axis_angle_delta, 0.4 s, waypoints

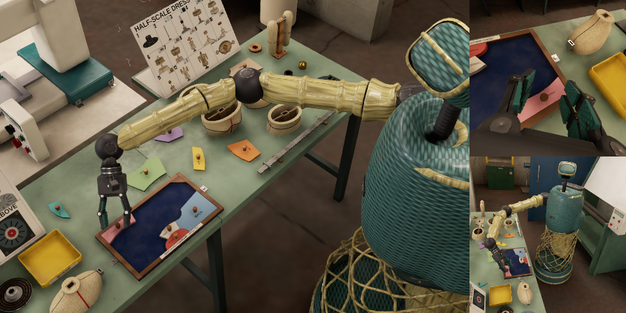R 930 145 812, -15 66 -73, 98 22 -1, 55. Camera 385 977 2176, 13 -64 -76, -99 -17 -2

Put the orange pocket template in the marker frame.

position: -0.4 -0.5 3.0; rotation: -0.55 -0.34 -0.76 0.7
